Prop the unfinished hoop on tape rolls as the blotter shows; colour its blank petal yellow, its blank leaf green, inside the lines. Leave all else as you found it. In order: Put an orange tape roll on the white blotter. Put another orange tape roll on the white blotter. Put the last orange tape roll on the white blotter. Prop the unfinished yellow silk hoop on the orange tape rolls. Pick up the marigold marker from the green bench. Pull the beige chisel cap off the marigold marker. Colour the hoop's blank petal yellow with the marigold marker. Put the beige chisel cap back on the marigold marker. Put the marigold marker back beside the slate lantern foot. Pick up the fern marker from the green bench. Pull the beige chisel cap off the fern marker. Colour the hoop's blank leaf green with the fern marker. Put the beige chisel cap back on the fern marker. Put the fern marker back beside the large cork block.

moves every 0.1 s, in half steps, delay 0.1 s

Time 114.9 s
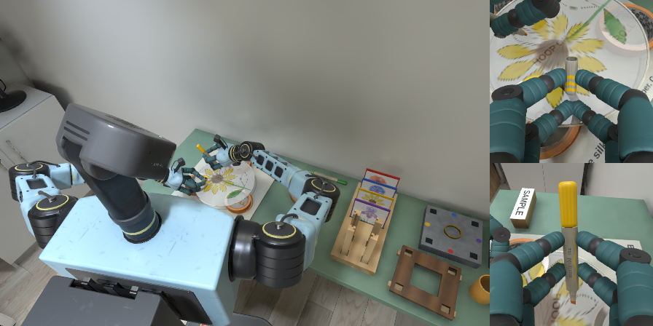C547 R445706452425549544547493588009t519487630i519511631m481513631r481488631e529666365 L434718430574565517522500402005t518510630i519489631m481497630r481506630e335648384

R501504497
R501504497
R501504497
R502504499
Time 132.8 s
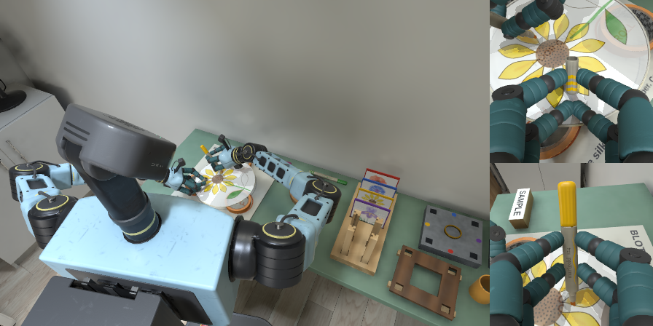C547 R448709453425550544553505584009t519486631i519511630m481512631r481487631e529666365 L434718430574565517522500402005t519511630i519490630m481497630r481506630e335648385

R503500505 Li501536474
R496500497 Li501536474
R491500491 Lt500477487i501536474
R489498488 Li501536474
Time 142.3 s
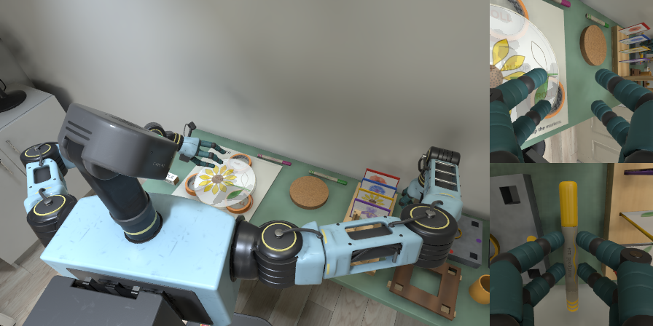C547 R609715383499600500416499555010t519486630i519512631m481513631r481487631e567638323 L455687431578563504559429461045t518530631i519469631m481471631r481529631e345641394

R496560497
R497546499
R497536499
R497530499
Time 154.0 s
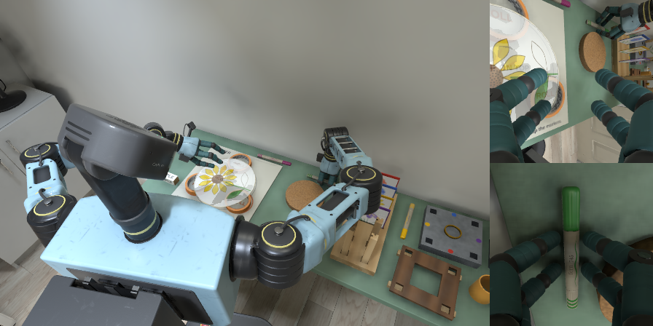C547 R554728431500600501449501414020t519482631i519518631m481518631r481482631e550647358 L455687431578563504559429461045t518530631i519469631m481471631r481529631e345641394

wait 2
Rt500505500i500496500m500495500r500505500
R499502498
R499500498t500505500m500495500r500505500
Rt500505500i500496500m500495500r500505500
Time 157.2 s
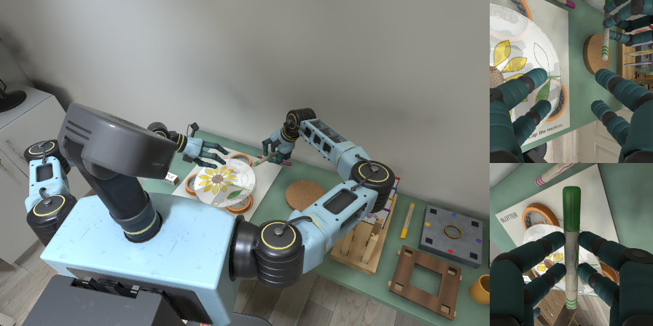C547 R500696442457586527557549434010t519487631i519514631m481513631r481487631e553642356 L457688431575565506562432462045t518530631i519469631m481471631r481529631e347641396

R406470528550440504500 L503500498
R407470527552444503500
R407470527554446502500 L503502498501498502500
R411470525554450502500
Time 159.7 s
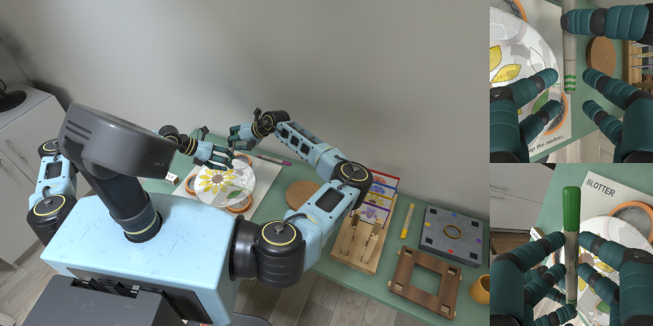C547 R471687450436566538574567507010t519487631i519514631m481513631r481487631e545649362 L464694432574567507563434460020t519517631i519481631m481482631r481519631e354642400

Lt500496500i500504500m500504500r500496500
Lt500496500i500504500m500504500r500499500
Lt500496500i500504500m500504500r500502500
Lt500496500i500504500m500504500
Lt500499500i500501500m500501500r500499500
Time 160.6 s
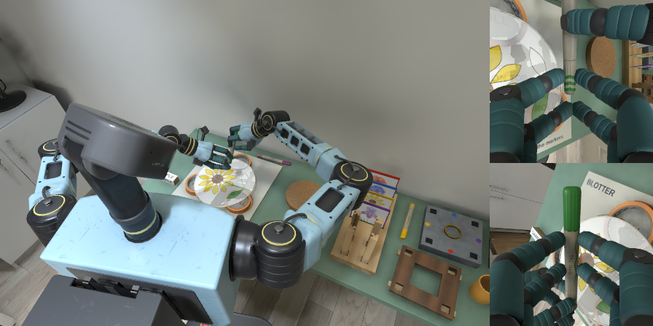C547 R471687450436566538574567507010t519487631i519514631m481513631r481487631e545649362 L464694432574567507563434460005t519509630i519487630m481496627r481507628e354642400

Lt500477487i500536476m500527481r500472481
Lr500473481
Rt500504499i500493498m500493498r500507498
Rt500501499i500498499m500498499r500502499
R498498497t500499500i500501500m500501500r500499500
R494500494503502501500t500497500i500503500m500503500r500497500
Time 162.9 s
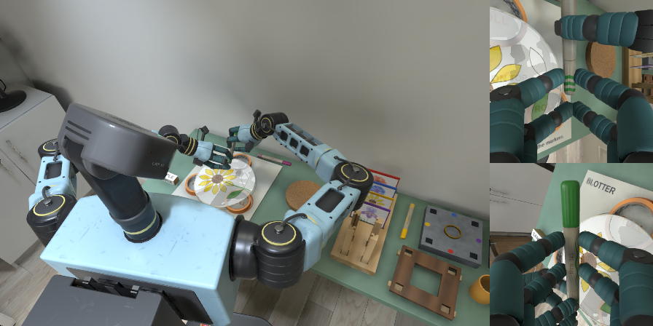C547 R470688450436566539573568504009t519488630i519513630m481514631r481489631e545649362 L464694432574567507563434460005t519509630i519487630m481497627r481506628e354642400

hold
L499500494
L497502490
L496504484
L495506480
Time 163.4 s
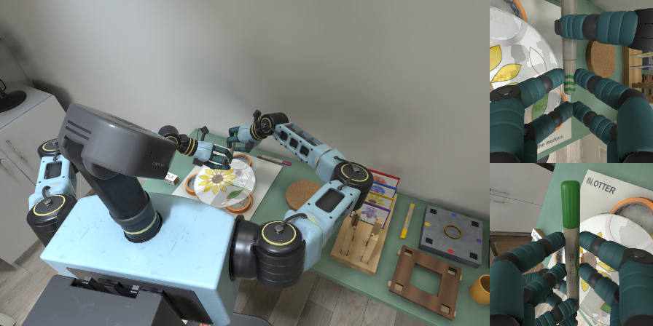C547 R470688450436566539573568504009t518488630i519513630m481514631r481489631e545649362 L464694431574567507564434460005t519509630i519487630m481497627r481506628e353642399

L495508475
L494508473
L492508470
L490508466
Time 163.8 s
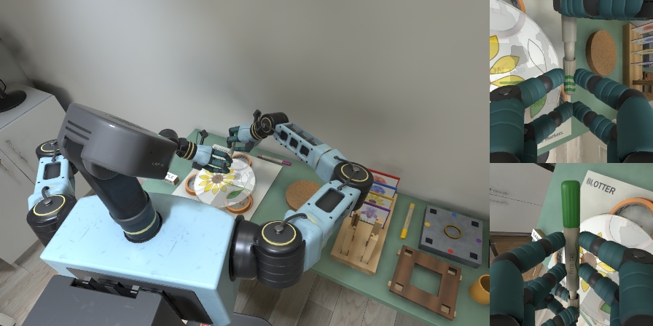C547 R470688450436566539573568504009t519488630i519513630m481514631r481489631e545649362 L463695427574567507564434460005t519509630i519487630m481497627r481506628e352643399

L490508466
L492508470
L495506480t500478488i500536475
hold
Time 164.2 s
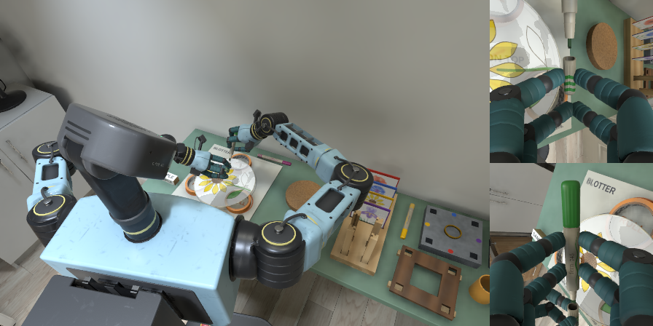C547 R470688450436566539573568504009t519488630i519513630m481514631r481489631e545649362 L462697423574567507563434460005t519509630i519488630m481497627r481506628e350643397

L499500494
hold
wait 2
R505502493510494494500 L489504509511506499500
R511508487521486488500 L476510523522514499500
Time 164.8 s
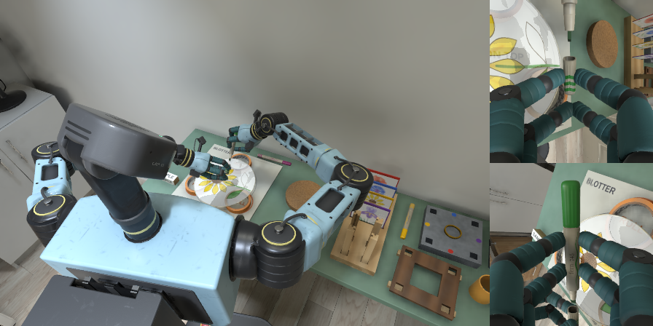C547 R471688450436566540573568505009t519488630i519513630m481514631r481489631e545649362 L461697423574567507563434459005t519509630i519488630m481497627r481506628e349643397

R518514479535478480500 L462518539536522498500
R519520473545472477500t500515493i500473485 L454524549545528498500
R518524471552470473500 L452528554550530499500
R514528472553468472500 L456532557555532499500
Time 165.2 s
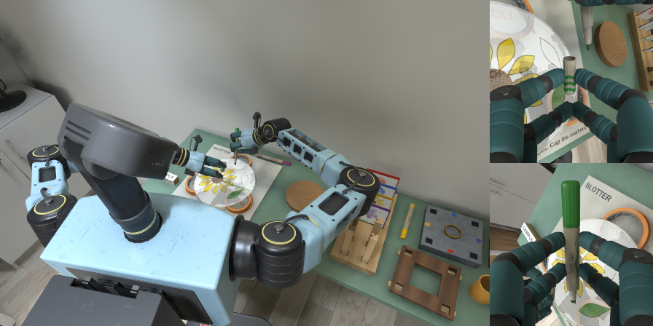C547 R473691447438564545578556529009t519488630i519513630m481514631r481489631e549651357 L455700430576564511556445438005t519509630i519488630m481497627r481506628e345645394

R506530474555468471500 L463536557556532498500
R500534475553466472500 L471540555556532498500
R492538477552466471500e509516479 L477544554556532498500
R487542480552466471500e505516484 L484548550555532499500
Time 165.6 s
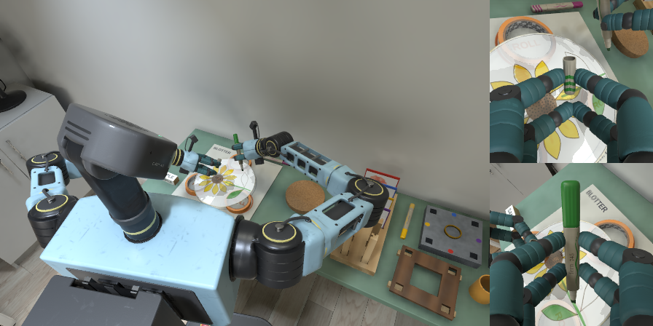C547 R474696443438559553577530556009t519488630i519513630m481514631r481489631e552653352 L450706439579560516542467416005t519509630i519488630m481497627r481506628e344650392

R479546482555468471500e496520493 L492550548554532497500
R472546483553468472500 L499550544552530498500
R473540485545472477500 L502542536545526498500
R477532488534478483500 L502532524534518499500
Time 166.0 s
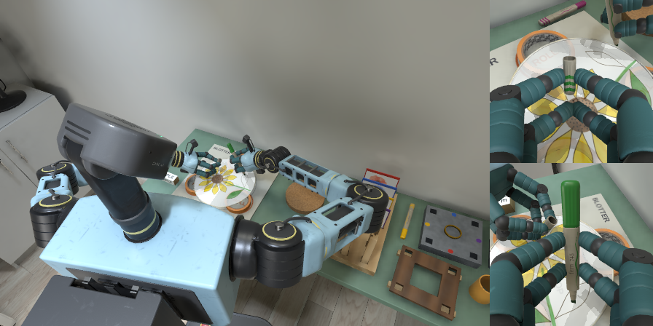C547 R471703441437552558568500574009t519488630i519513630m481514631r481489631e552657351 L449714447582554518526492404005t519509630i519488630m481497627r481506628e348659391

R484520493521488488500 L502518512
R492510493510494494500
L500502500504502500500
R498498497
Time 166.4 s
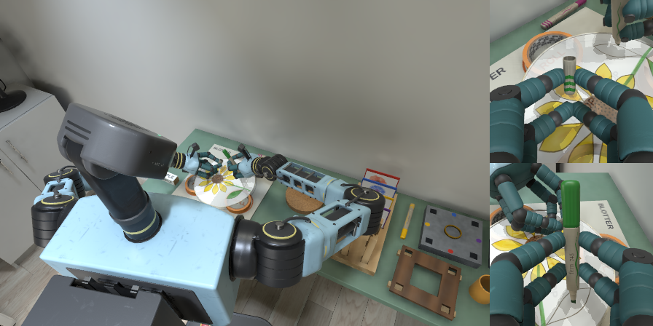C547 R469706440436550559563490577009t519488630i519513630m481514631r481489631e551658351 L449717449583553519522500402005t519509630i519488630m481497627r481506628e350663390

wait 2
Li500537474
hold
L501500497
L501502497
L501504497
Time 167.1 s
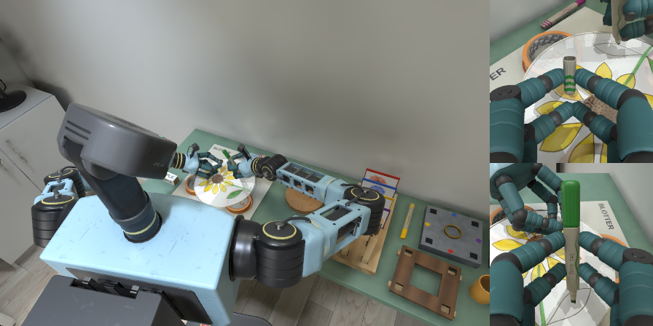C547 R469706440436550559563490577009t519488630i519513630m481514631r481489631e551658351 L449717449583553519522500402005t519509630i519488630m481497627r481506628e350663390

hold
hold
L499500498
hold
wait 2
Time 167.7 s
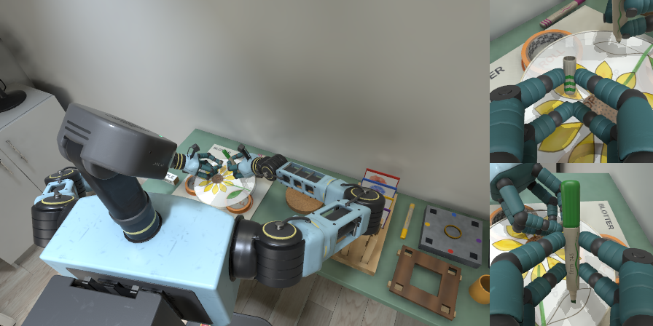C547 R469706440436550559563490577009t519488630i519513630m481514631r481489631e551658351 L449718449583553519522500402005t519509630i519488630m481497627r481506628e350663390

R500500496 L499500498
R500500491 L501502497
R498502488499502503500 L501504497
R497502486 L501504497
R498504488
R497504490 L499504498
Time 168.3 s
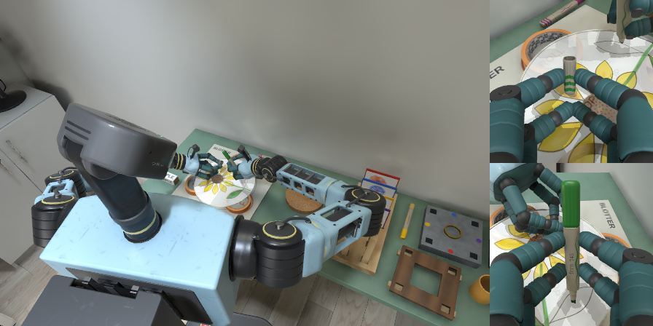C547 R468706439436549559564491577009t519488630i519513630m481514631r481489631e551659349 L449718449583552519522500402005t519509630i519488630m481497627r481506628e350664390

R497506495
hold
R499506498
hold
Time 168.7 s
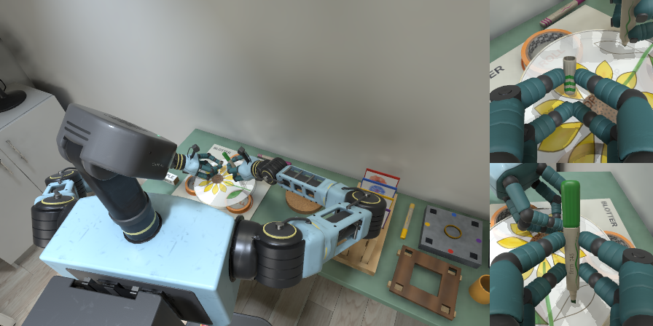C547 R468707438436549559564491576009t519488630i519513630m481514631r481489631e551659349 L449718449583552519522500402005t519509630i519488630m481497627r481506628e350664390

R499506498 Lt500479489
R499504498
R499504498t500514494i500473484
R502504499
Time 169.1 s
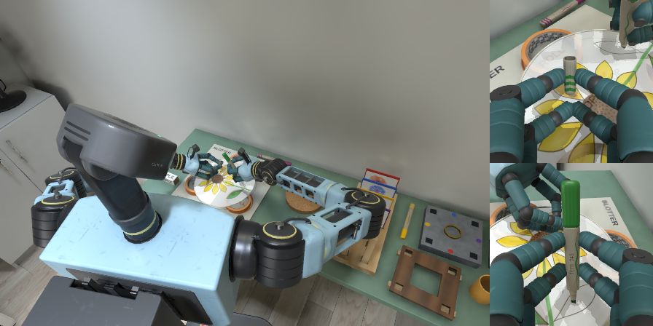C547 R468708438436549559564491577009t519488630i519513630m481514631r481489631e551660349 L449718449583552519522500402005t519509630i519488630m481497627r481506628e350664390

R502506499
hold
R499504498
R499506498
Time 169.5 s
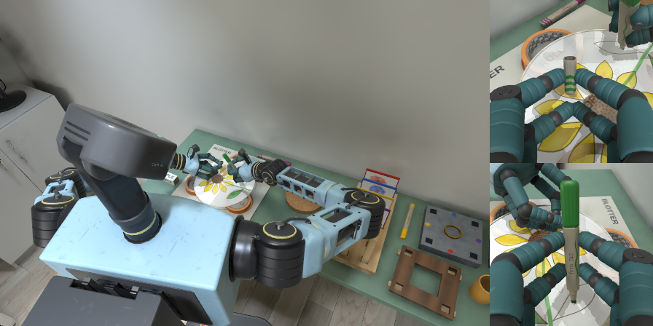C547 R468709438436549559564491577009t519488630i519513630m481514631r481489631e551660349 L449718449583552519522500402005t519509630i519488630m481497627r481506628e350664390

hold
R499498498
hold
hold
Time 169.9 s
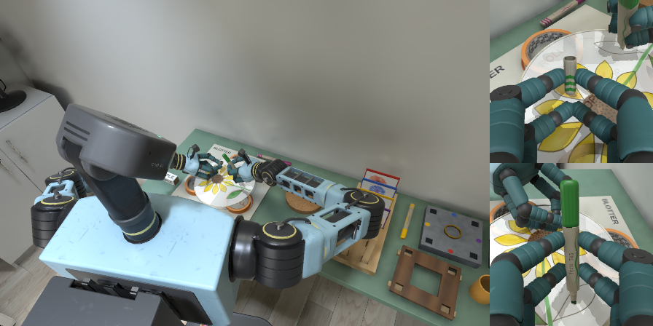C547 R468709438436549559564491577009t519488630i519513630m481513631r481489631e551660349 L449718449583552519522500402005t519509630i519488630m481497627r481506628e350664390

hold
L501504497
hold
R499500494
R497500486
R497500479
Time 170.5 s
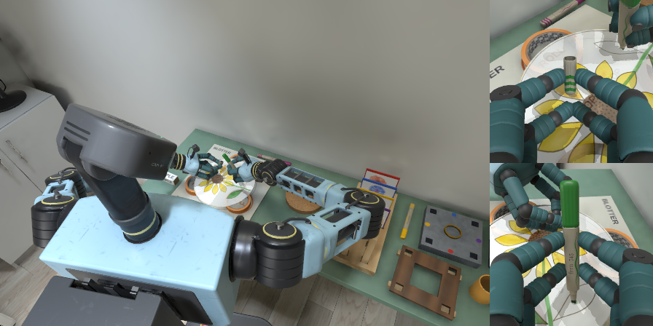C547 R468709438436549559564491577009t518488630i519513630m481514631r481489631e551660349 L449718449583552519522500402005t519509630i519488630m481497627r481506628e350664390

R494500473
R497500474
R500500479
R504500486
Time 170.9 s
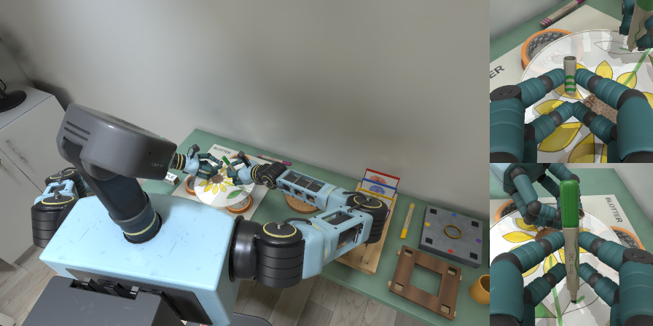C547 R468709434436549559564491577009t518488630i519513630m481514631r481489631e552661346 L449718449583552519522500402005t519509630i519488630m481497627r481506628e350664390

R505500497
R499500507
R491500517
R486500524
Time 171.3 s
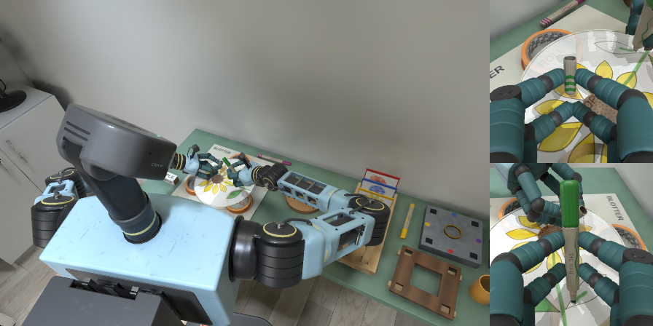C547 R468709434436549559564491577009t519488630i519513630m481513631r481489631e552661347 L449718449583552519522500402005t519509630i519488630m481497627r481506628e350664390

R485500527
R492500518500500500500
R504500503
R514500488
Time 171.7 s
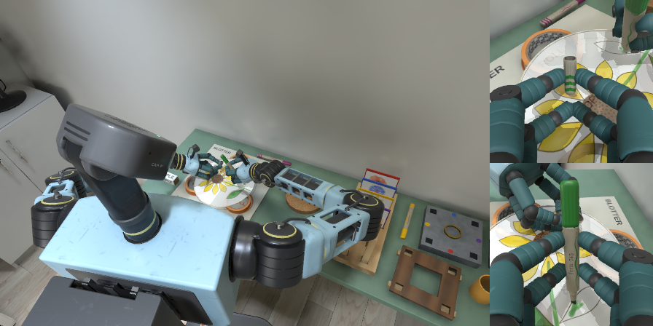C547 R467709438436550559564491577009t519488630i519513630m481513631r481489631e550661349 L449718449583552519522500402005t519509630i519488630m481497627r481506628e350664390

R517500481
R515500482
R509500492
R503500505
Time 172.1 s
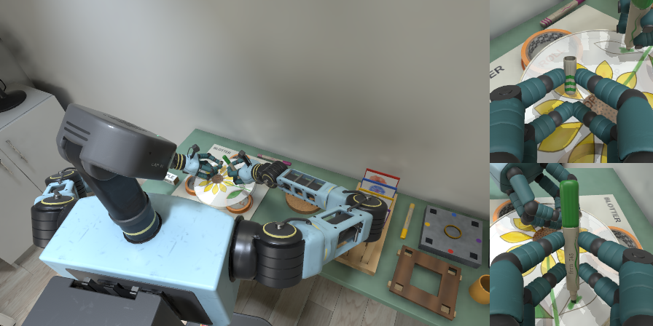C547 R469709436436549559564491577009t519488630i519513630m481513631r481489631e552660347 L449718449583552519522500402005t519509630i519488630m481497627r481506628e350664390

R492500518
R481500524
R478500526
R480500522
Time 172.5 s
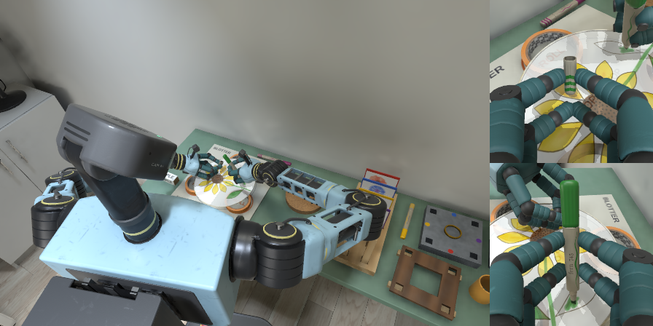C547 R468709438436550559564491577009t518488630i519513630m481513631r481489631e550660350 L449718449583552519522500402005t519509630i519488630m481497627r481506628e350664390

R488498520
R500500509
R512500493
R521500479
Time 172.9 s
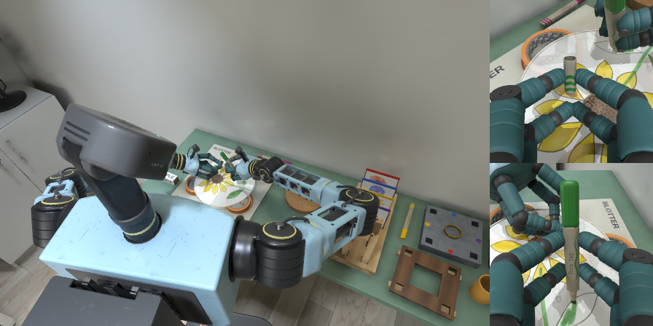C547 R466709441436550559564491577009t519488630i519513630m481513631r481489631e549660352 L449718449583552519522500402005t519509630i519488630m481497627r481506628e350664390

R523500471
R520500478
R513500490
R501500506
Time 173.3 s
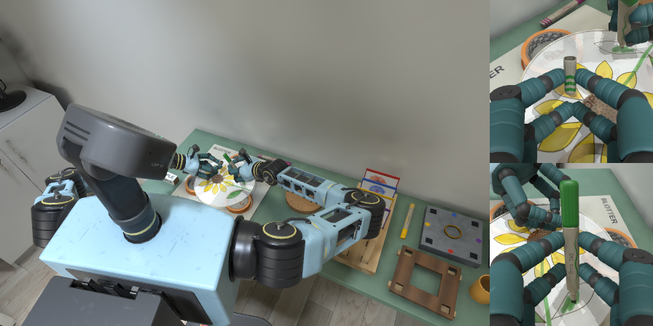C547 R470709438436549559564491576009t519488630i519513630m481513631r481489631e552659349 L449718449583552519522500402005t519509630i519488630m481497627r481506628e350664390

R490500519
R480500525
R474500528 Li501537473
R479500523
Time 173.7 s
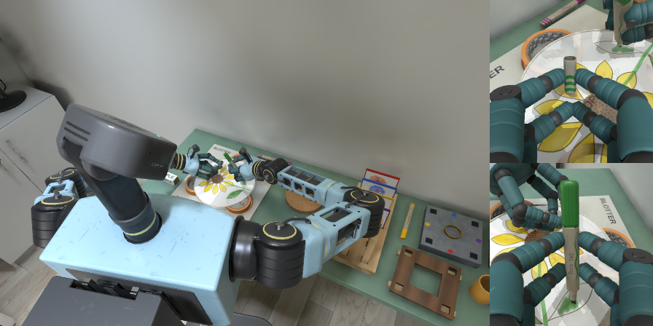C547 R468709441436550559564491577009t519488630i519513630m481513631r481489631e549660352 L449718449583552519522500402005t519509630i519488630m481497627r481506628e350664390

R490500519
R501500506
R515500489
R521500477e519488485
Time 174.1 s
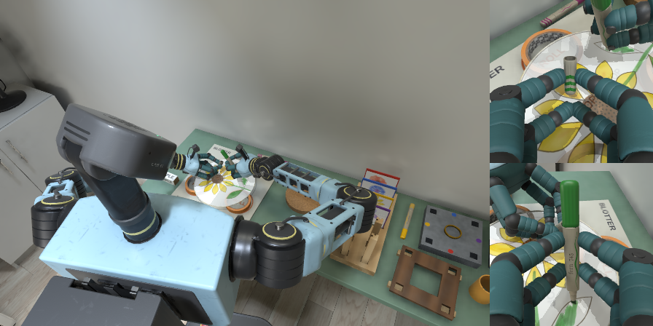C547 R467709443436550559564491577009t519488630i519513630m481513631r481489631e548660353 L449718449583552519522500402005t519509630i519488630m481497627r481506628e350664390

R523500471
R518500479
R512500493
R501500506
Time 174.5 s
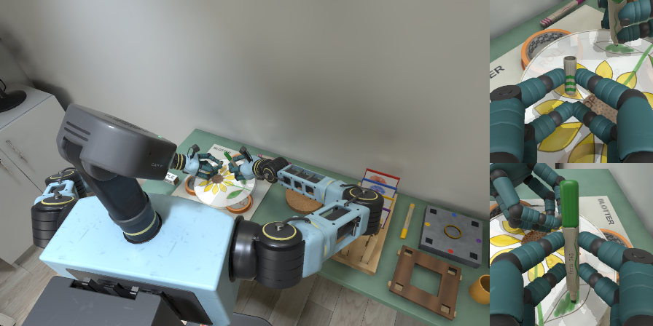C547 R470709440436549559564491576009t519488630i519513630m481513631r481489631e551658351 L449718449583552519522500402005t519509630i519488630m481497627r481506628e350664390

R490500519
R481500524
R478500526
R482498521
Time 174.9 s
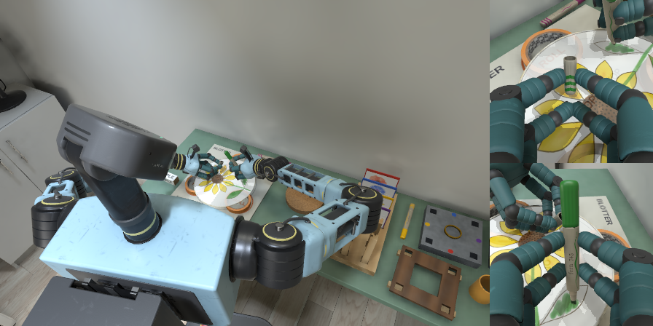C547 R469709443436550559564491577009t518488630i519513630m481513631r481489631e549658353 L449718449583552519522500402005t519509630i519488630m481497627r481506628e350664390

R491498517
R501498506
R510500494
R515500485
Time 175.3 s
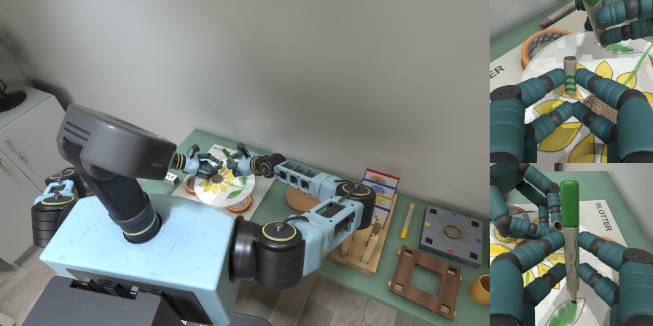C547 R468709445436550559564491577009t519488630i519513630m481513631r481489631e548658355 L449718449583552519522500402005t519509630i519488630m481497627r481506628e350664390

R516500480
R511500487
R500500504
R492500518
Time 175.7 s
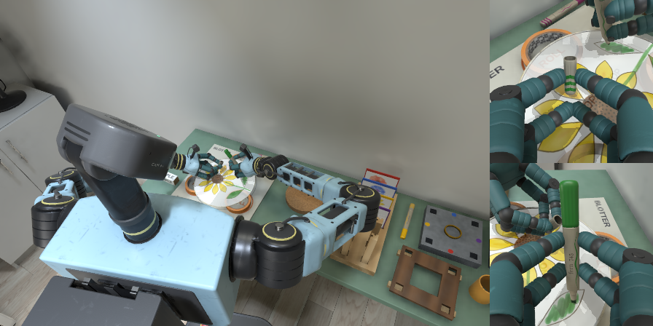C547 R470709443436549559564491577009t518488630i519513630m481513631r481489631e549658353 L449718449583552519522500402005t519509630i519488630m481497627r481506628e350664390

R487500521
R488500516
hold
hold
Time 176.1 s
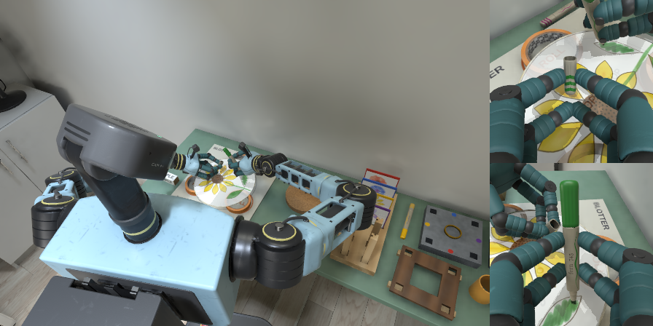C547 R469709446436550559564491577009t518488630i519513630m481513631r481489631e547659355 L449718449583552519522500402005t519509630i519488630m481497627r481506628e350664390

hold
hold
R498498501 Li501536473
R497498502 Li501536473
R495498498 Li501536473
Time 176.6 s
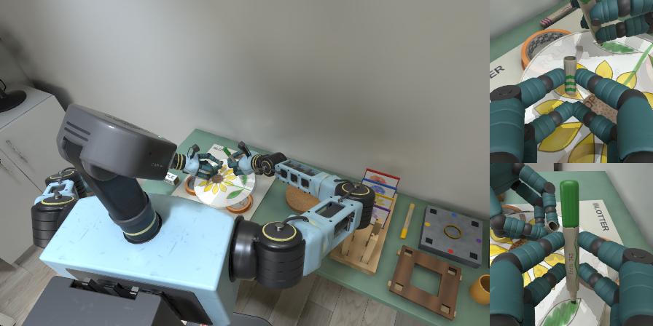C547 R468709447436550559564491577009t518488630i519513630m481513631r481489631e547659355 L449718449583552519522500402005t519509630i519488630m481497627r481506628e350664390

R492500493 Li501536474
R490500487 Li501536474
R490500483t500515493i500474486r500528483 Li501536474
R490500478 Li501536474
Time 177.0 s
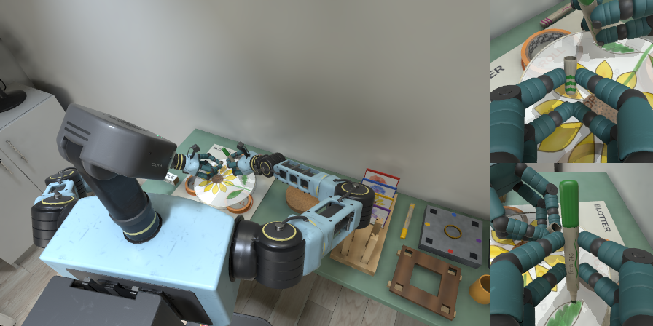C547 R467709446436550559564491577009t518488630i519512630m481513631r481489631e547659355 L449718449583552519522500402005t519510630i519488630m481497627r481506628e350664390

R491500475 Li501536474
R492500473 Li501536474
R494500473 Li501536474
R499500473 Li501536474
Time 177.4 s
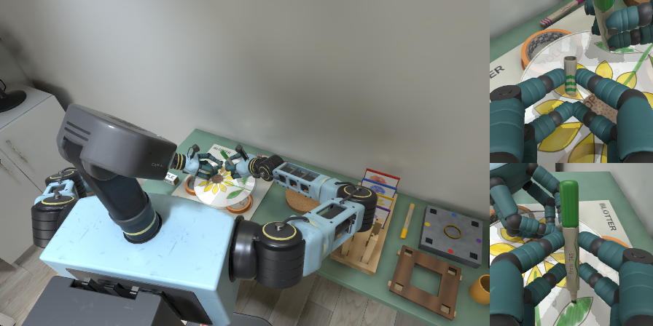C547 R466709442436550559564491577009t518487630i519512630m481514631r481489631e548660353 L449718449583552519522500402005t519510630i519488630m481497627r481506628e350664390

R500500472 Li501536474
R502500471 Li501536474
R503500473 Li501536474
R506500474 Li501536474
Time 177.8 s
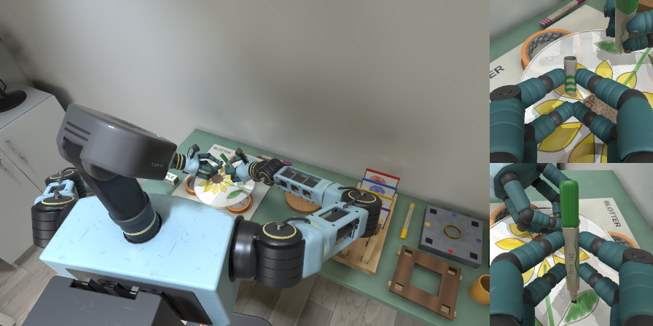C547 R466709438436550559564491577009t518488630i519513630m481514631r481489631e550661350 L449718449583552519522500402005t519510630i519488630m481497627r481506628e350664390

R506500474 Li501536474
R507500475 Li501536474
R504500479 Lt499478488i501536474
R503500485 Li501536474
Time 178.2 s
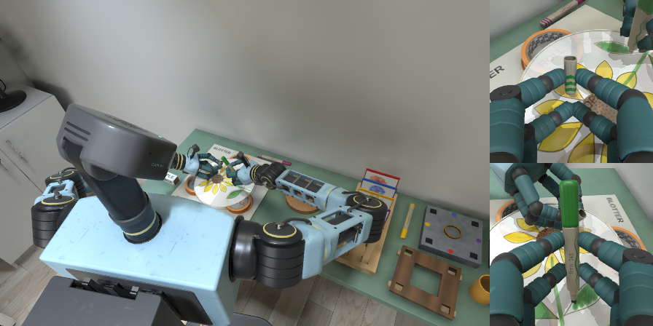C547 R468709434436550559564491577009t518487630i519513630m481514631r481489631e552661347 L449718449583552519522500402005t519510630i519488630m481497627r481506628e350664390

R503500489 Li501536474
R502500492 Lt500478488i501536474
R502500495 Li501536474
R502500499
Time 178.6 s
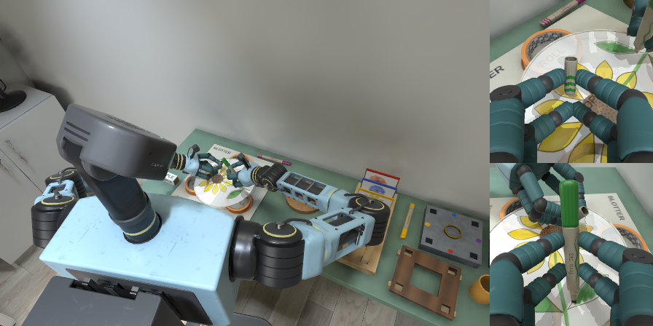C547 R468709433436550559564491577009t518488630i519513630m481513631r481489631e553661346 L449718449583552519522500402005t518510630i519488630m481497627r481506628e350664390

R505500504
R507500512
R509500516
R509500520e497480520
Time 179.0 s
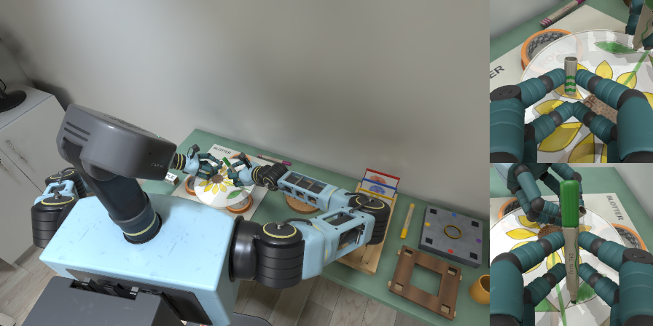C547 R469709434436549559564491577009t518488630i519513630m481513631r481489631e553660347 L449718449583552519522500402005t518510630i519488630m481497627r481506628e350664390

R507500521
R507500524
R507500524
R505500525
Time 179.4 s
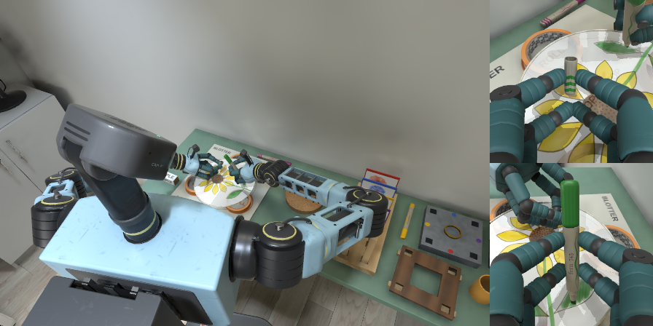C547 R470709438436550559564491577009t518488630i519513630m481513631r481489631e552657350 L449718449583552519522500402005t518510630i519488630m481497627r481506628e350664390

R502500524
R499498523
R498498524
R493500525
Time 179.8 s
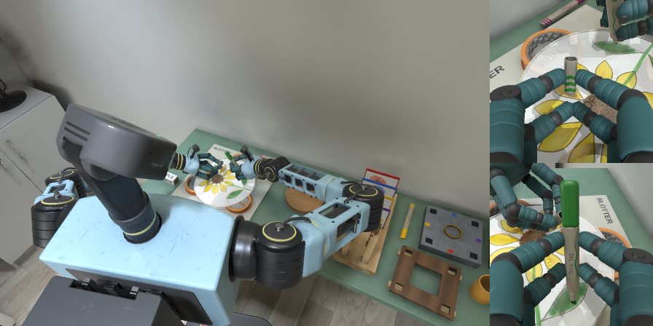C547 R471709442436550559564491577009t518488630i519513630m481513631r481489631e550656353 L449718449583552519522500402005t518510630i519488630m481497627r481506628e350664390

R489500522
R490500519
R490498515
R493498513
